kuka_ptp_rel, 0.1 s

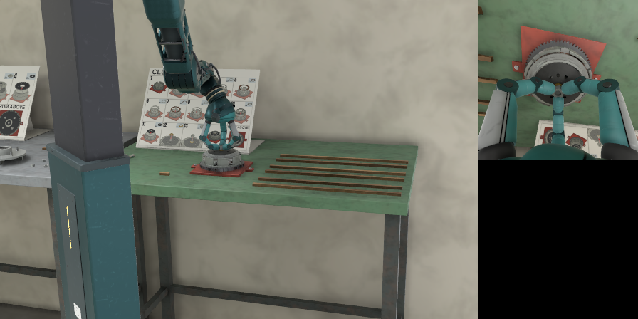R joints -49 31 58 -36 -107 -66, 409 286 912, 0 1 -100, -33 94 1, 13, tips 0 -15 135, 13 8 135, -13 7 135. Torso joints 824. Base. Camera -596 -1363 1404, 52 81 -26, 84 -55 -3

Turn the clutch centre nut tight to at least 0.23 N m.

PTP_REL {A1 0.13, A2 -0.62, A3 1.43, A4 0.03, A5 -0.71, A6 0.43}
GRIP(0.1)
SET_thumb({thumb_x 0.0, thumb_y -3.0, thumb_z 1.1})
SET_index({index_x 4.0, index_y 3.0, index_z 3.0})
SET_middle({middle_x -4.0, middle_y 3.0, middle_z 3.0})
